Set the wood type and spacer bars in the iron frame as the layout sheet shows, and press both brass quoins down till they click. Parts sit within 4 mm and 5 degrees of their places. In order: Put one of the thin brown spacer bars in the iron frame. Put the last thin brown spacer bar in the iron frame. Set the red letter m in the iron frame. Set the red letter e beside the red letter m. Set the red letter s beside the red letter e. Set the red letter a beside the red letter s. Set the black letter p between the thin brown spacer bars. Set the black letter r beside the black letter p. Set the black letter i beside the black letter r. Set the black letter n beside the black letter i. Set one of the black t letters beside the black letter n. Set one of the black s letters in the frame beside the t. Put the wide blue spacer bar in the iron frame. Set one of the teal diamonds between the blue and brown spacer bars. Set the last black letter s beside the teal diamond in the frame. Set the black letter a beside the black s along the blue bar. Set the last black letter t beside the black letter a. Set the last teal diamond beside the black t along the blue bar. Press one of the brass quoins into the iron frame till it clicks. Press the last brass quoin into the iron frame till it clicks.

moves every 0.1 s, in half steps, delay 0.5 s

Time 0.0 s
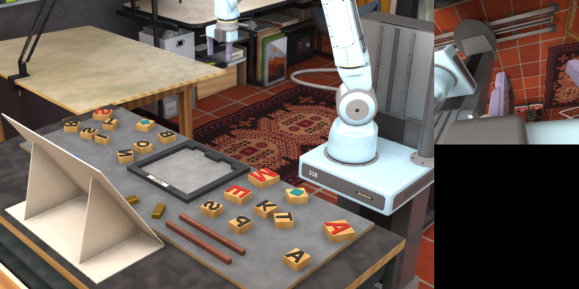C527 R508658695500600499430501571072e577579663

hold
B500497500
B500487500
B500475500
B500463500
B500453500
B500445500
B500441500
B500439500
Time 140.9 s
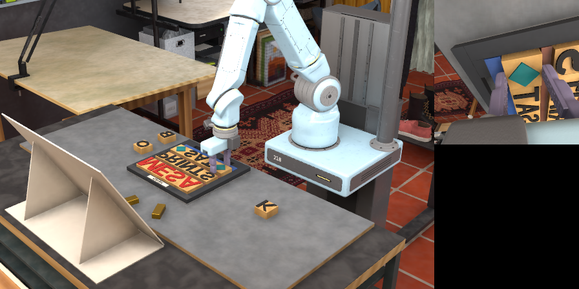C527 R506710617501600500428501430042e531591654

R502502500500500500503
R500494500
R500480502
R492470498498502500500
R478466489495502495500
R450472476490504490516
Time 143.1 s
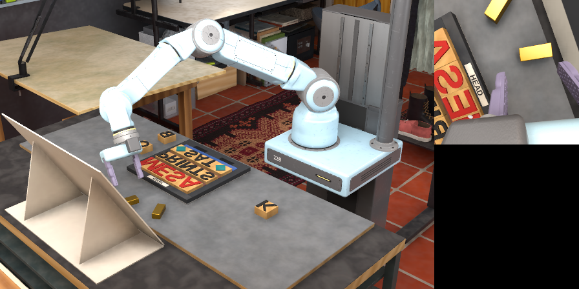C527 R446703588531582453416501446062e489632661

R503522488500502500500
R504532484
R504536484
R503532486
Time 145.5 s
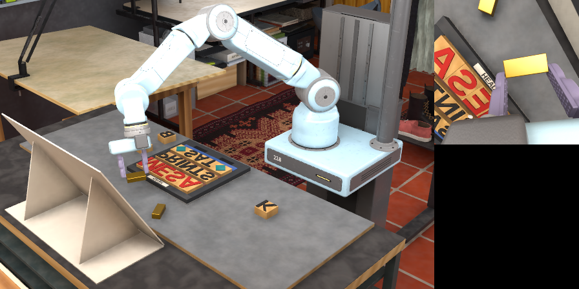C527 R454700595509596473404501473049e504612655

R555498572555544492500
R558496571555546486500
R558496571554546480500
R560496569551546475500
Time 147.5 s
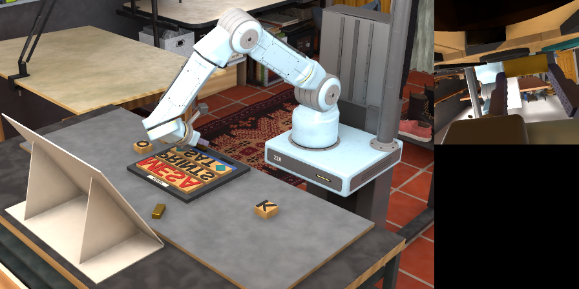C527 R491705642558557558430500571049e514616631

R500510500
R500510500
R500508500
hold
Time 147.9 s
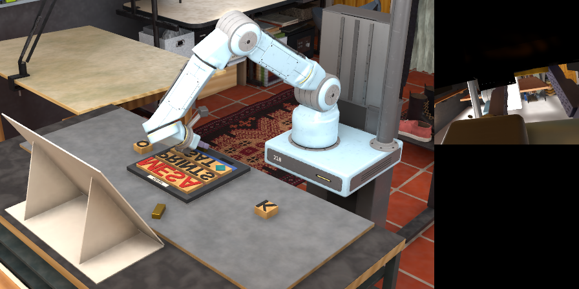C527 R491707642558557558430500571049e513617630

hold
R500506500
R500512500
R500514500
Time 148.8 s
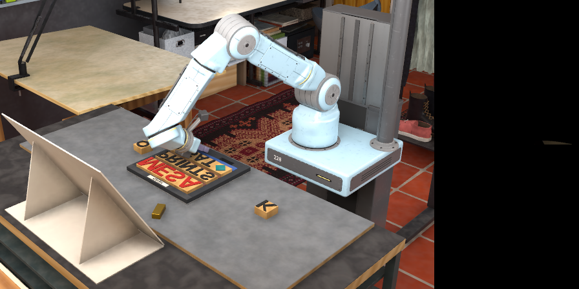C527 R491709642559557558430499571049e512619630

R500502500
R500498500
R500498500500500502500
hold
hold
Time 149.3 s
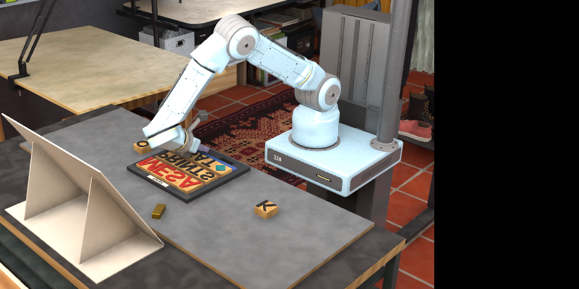C527 R491709642559557558430500571049e512619630

R500498500500500502510
R500500500500500502507
hold
hold
hold
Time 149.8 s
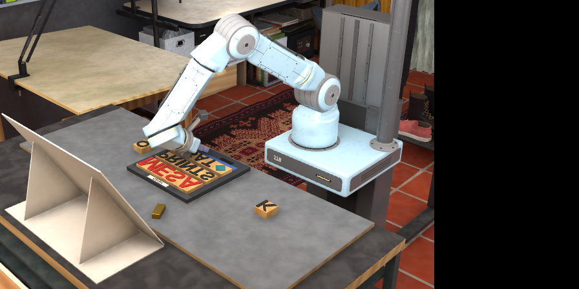C527 R491709642559557557430500571049e512619630

hold
R500484500
R501468496
R498460483495506505500
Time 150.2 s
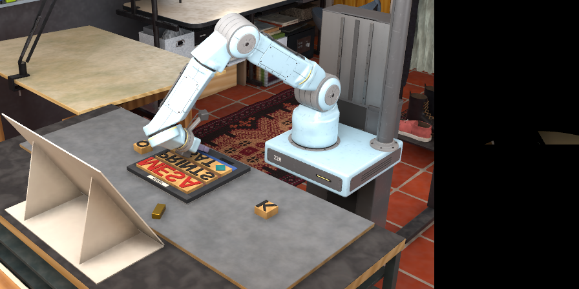C527 R491709642558558557430500571056e513619630

R492464463489512514506
R486480435480520526500
R480496409471528536500
R475504396470534542500e530478495
R472506391471536547500e536480486
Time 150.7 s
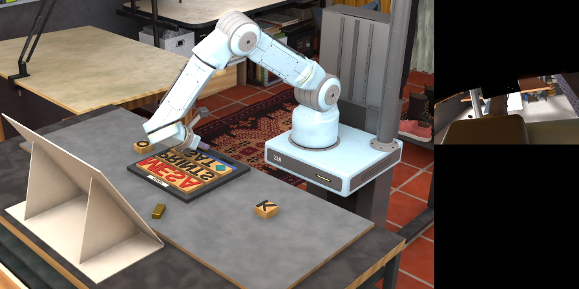C527 R491705641558558557430500572056e515615632

R470506388472534549500
R471504393476534552500
R469502392480536553500
R469502392484536554500
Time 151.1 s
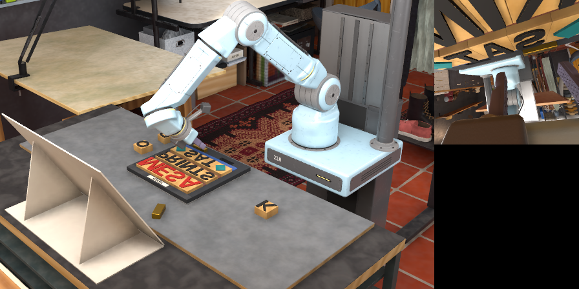C527 R488701626551578535444499583062e520609632

R467502394487536557500
R468500396491536557500
R467500396495534556500
R468500398499534557500
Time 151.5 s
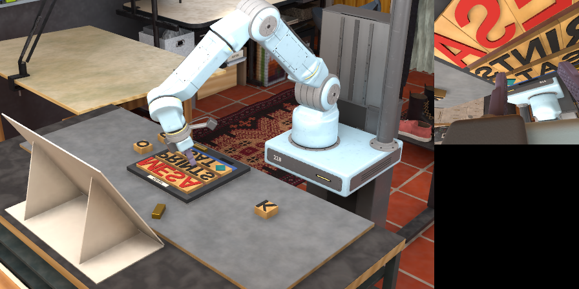C527 R482702602524597509468499595062e530606627

R469500403502534556500
R476500410505530550500
R482508436506522538500
R489514458502514525500
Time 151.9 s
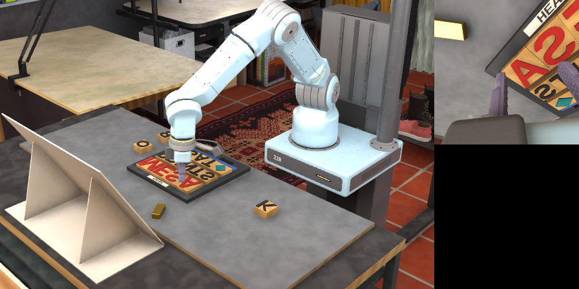C527 R474702580484599500495499600062e543610613

R494512482501506513500
hold
hold
R500500500
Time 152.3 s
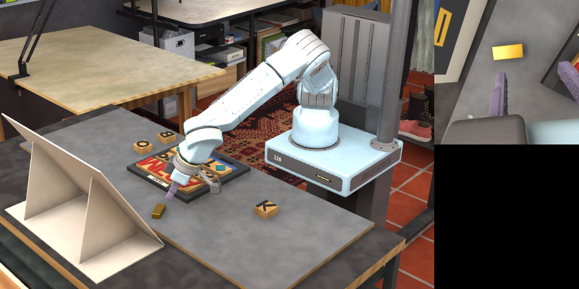C527 R468702560450586510518499598062e558629594

R498502500
R493512503
R488524507
R485534511
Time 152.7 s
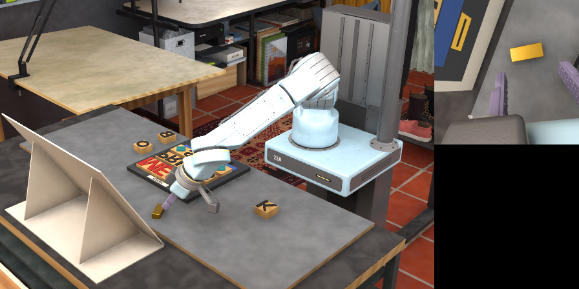C527 R467704557444582513523500597062e559634592

R483538510
R486534509
R492522506498500500460
R497510503498500500460
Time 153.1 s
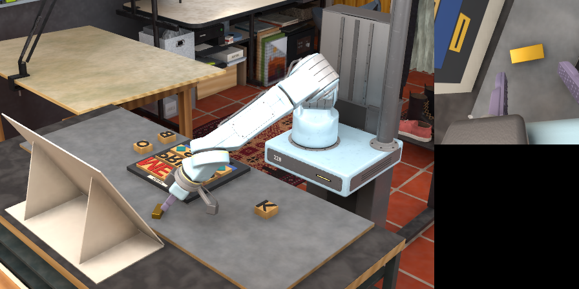C527 R466707557444582513523500597062e558635591

R500502500500500500460
R500500500500500500460
R500500500500500500490
R500500500500500500490
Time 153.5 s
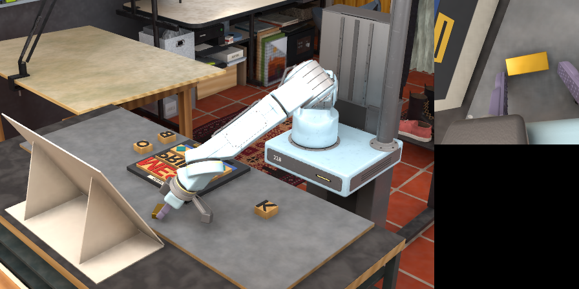C527 R463714559444582513523501597062e555638590

R500498500500500500490
R500484500
R500468500
R500452500
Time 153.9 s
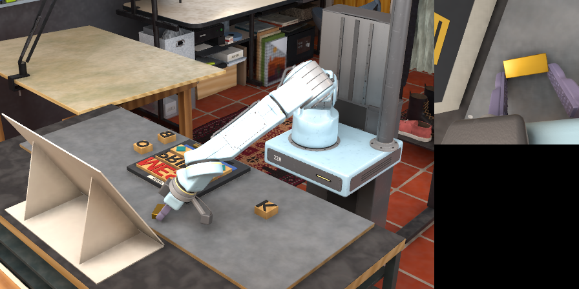C527 R463714559444582512523501597049e555638590

R503446503501498496500
R516454520499490485500
R530468540497482470500e482418553
R544484557495474458500
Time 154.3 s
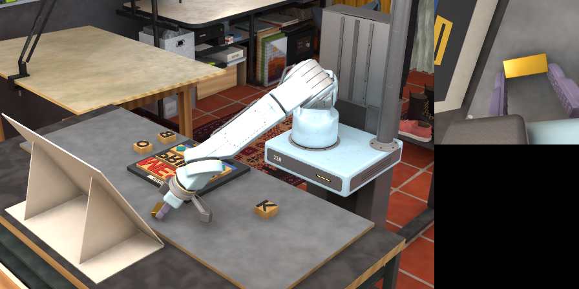C527 R463712559444582512523501597049e555638591

R553498565495470450500
R558502571498466446500
R560500571502466445500
R561500572507466444500
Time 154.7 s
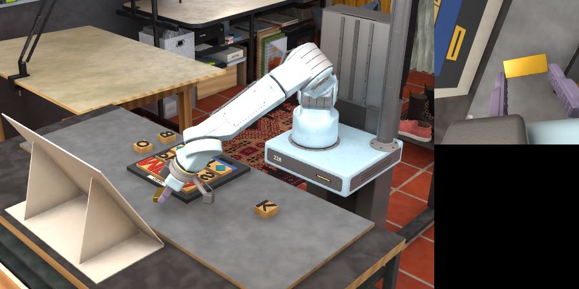C527 R467701564453588508516500599049e554624599

R561500576511466445500
R560500579515466446500
R558498579516466446500
R558498579520464447500
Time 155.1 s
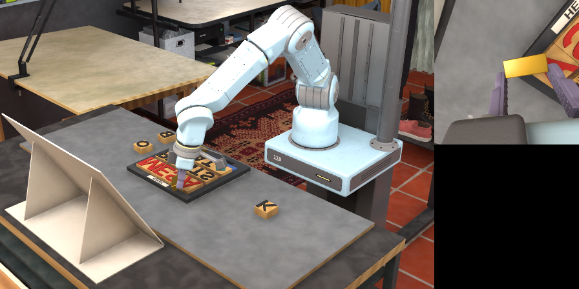C527 R479701578489599499491500600049e542608617

R558498579524464448500
R557498581530466451500
R553496582531466454500
R548498577532468458500
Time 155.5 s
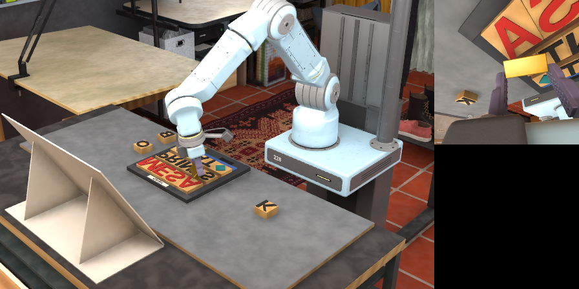C527 R490700593523597508469500595049e535605625

R542506567531472462500
R528518546522480474500
R513528524511490488500
R506520510
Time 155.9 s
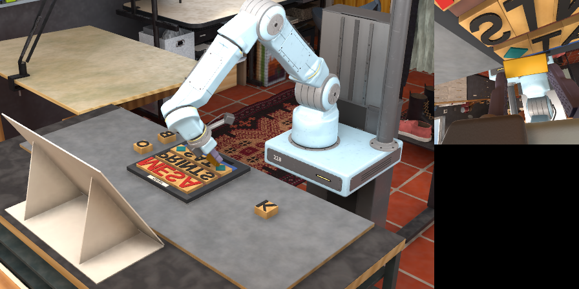C527 R504699612553576538442500581049e528607627

hold
hold
hold
R498506500
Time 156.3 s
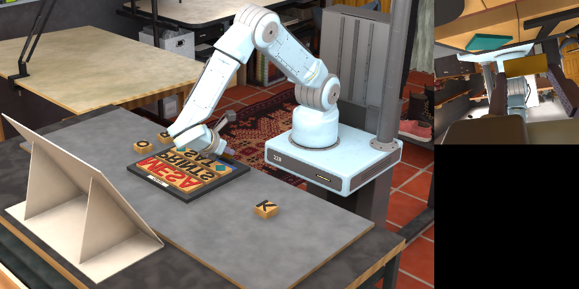C527 R510703623558558557430500572049e525612624

R498512500
R500514500
R500510500
R500508500
R500510500
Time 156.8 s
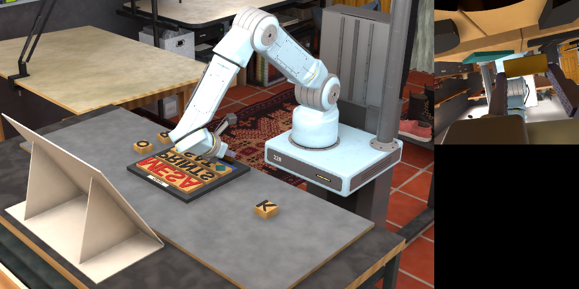C527 R511703623558558557430500572049e525612624

R500510500
R500510500
R500508500
R500506500
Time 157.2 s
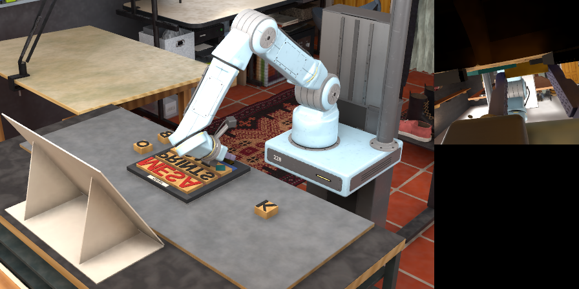C527 R510706623558558557430500572049e524614623

R500504500
hold
hold
R500506500
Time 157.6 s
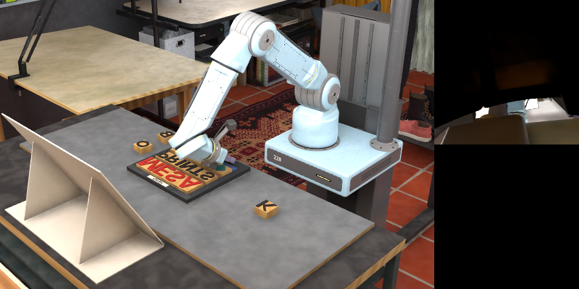C527 R511708623558558557430500572049e523616622

R500512500
R500514500
R500516500
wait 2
R500512500
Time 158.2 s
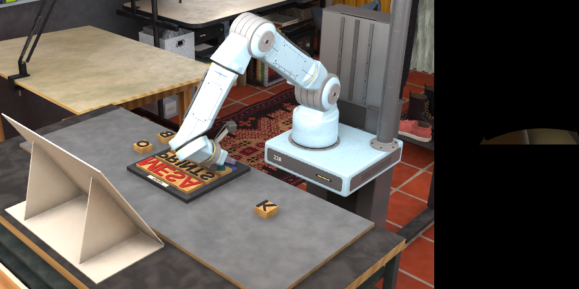C527 R511709623559557557430499572049e523616622

R500506500
R500502500
R500498500
hold
hold
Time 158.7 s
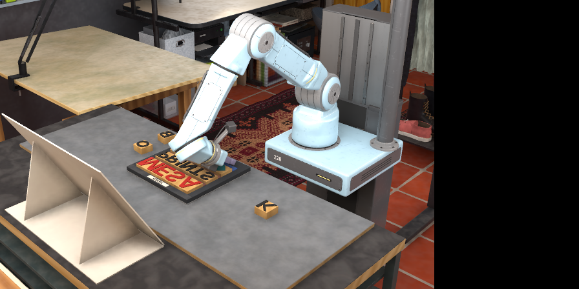C527 R511709623559557557431500572049e522616622

R500500500500500500510
R500500500500500500507
hold
hold
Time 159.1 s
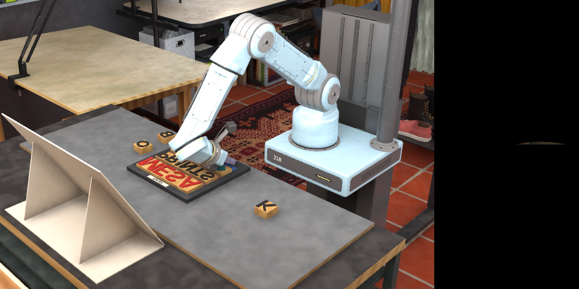C527 R511709623559557557430500572049e523616622

R498502500
Re506504493
hold
hold
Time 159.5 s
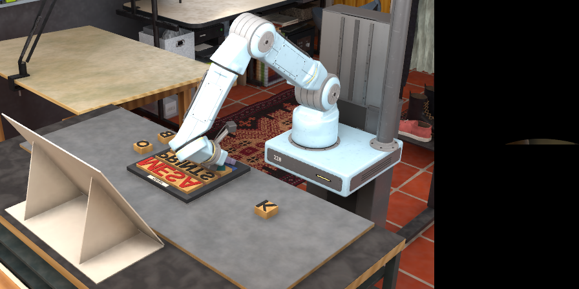C527 R511709623559557557430500572056e523616622

hold
R500484500
R500468500
R500454502
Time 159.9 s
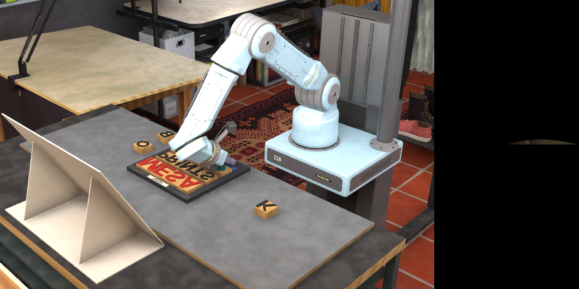C527 R511709623559557557431500572056e523616621

R495448503500500502516
R478444515491500510500
R456444529483500519500
R434452544474500525500
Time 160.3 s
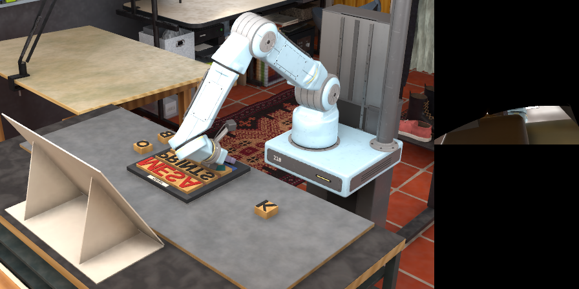C527 R511706623559558557431500572056e524614622

R418462553468500532500
R410468559465500535500
R408468561465500537500
R404468560462500539500
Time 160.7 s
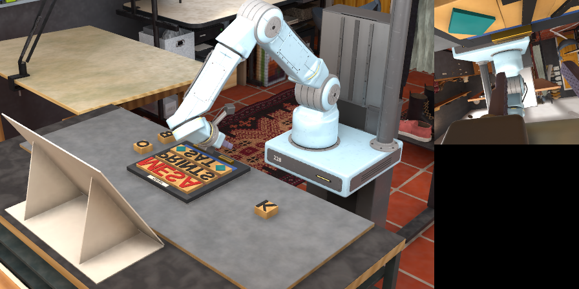C527 R507696625555563554430499572071e527608627

R404468562462500539500
R408468561465498537500
R414470554467498536500
R435476540473500527500
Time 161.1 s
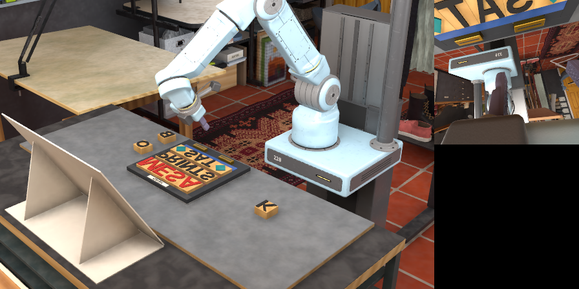C527 R486686638534588533431500572072e531595646

R459486525484500517500
R479494510492500508500
hold
hold
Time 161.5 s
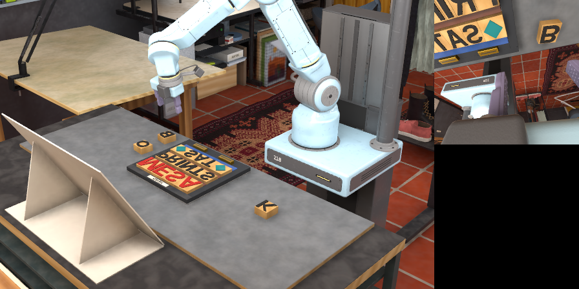C527 R469680650511599510430501571072e532590658

hold
hold
hold
hold
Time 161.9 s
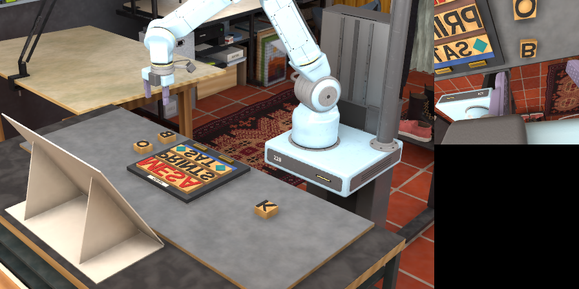C527 R461677654500600499430501572072e532588664

hold
hold
hold
hold
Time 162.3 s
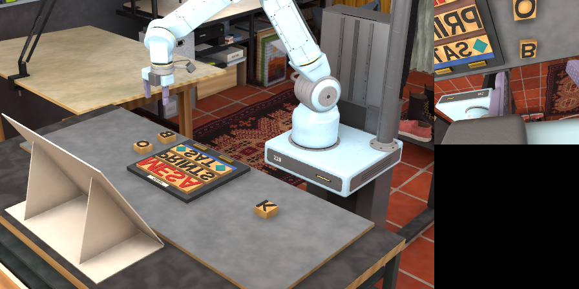C527 R461677654500600500430501572072e532588664

hold
hold
hold
hold
